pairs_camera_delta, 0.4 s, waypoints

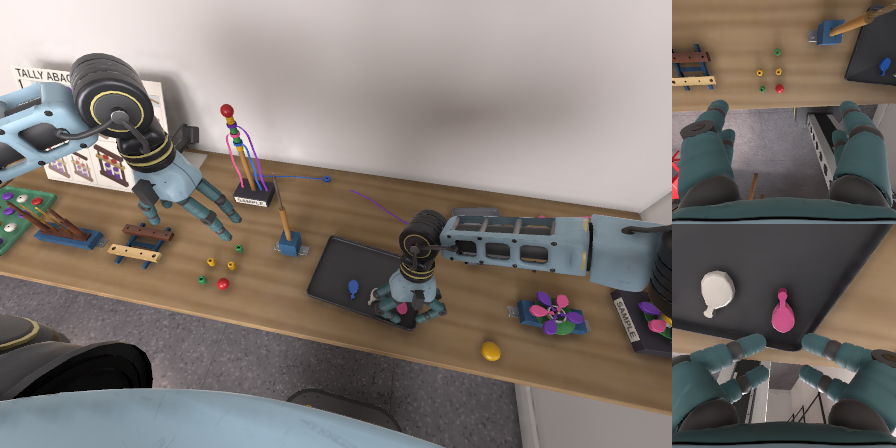R 146 194 615, 0 80 60, 100 0 0, 30, tips 19 -23 109, 19 23 109, -19 23 109, -19 -23 109. L -240 -11 495, 0 57 82, 97 20 -14, 112, tips 19 66 131, 19 -66 131, -19 -66 131, -19 66 131. Base. Camera 644, 0 -57 -82

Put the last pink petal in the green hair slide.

R: position x=+0 y=+14 z=+21 rotation rx=-0.1 ry=-0.2 rz=-0.4 grip=+1 thumb thumb_x=+0 thumb_y=-1 thumb_z=+0 index index_x=+0 index_y=+1 index_z=+0 middle middle_x=+0 middle_y=+0 middle_z=+0 ring ring_x=+0 ring_y=+0 ring_z=+0 | L: position x=+0 y=+0 z=+0 | base forward=+0 left=+0 turn_left=+0.0
